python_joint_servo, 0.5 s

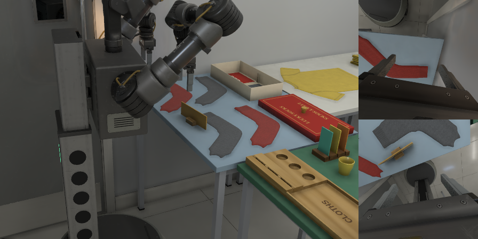R joints 133 8 -85 126 -69 40 -143, 315 -37 227, 0 0 -100, 0 -100 0, 110. L joints 143 -3 108 137 41 26 133, 290 475 153, 0 0 -100, 0 100 0, 110. Torso joints 593. Base. Camera -207 -1522 822, 29 85 -43, 95 -31 3
right.servo_j([2.321, 0.148, -1.491, 2.204, -1.211, 0.691, -2.494])
right.gripper.move(0.110)
left.servo_j([2.492, -0.055, 1.881, 2.389, 0.712, 0.455, 2.321])
left.gripper.move(0.110)
torso.move(0.593)
base.move(0.000, 0.000, 0.000)

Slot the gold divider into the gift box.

right.servo_j([2.321, 0.147, -1.491, 2.204, -1.210, 0.691, -2.493])
left.servo_j([2.492, -0.177, 2.009, 2.249, 0.798, 0.558, 2.622])
